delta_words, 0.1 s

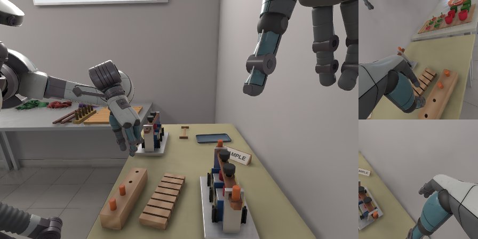R 153 31 247, 0 100 0, 93 0 37, 119, tips 21 -14 152, 30 130 154, 6 130 155. L -173 286 554, 0 100 1, -76 -1 65, 15, tips 21 -33 153, 23 -83 155, 8 -54 93. Base. Camera 461, -1 32 95, 100 2 0

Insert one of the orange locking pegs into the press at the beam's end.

R right 0 tipaway 0t500500500i500500500m500500500 L left 6 down 7 near 56 ccw 1 close 1t500500500i500500500m500500500 B500500500
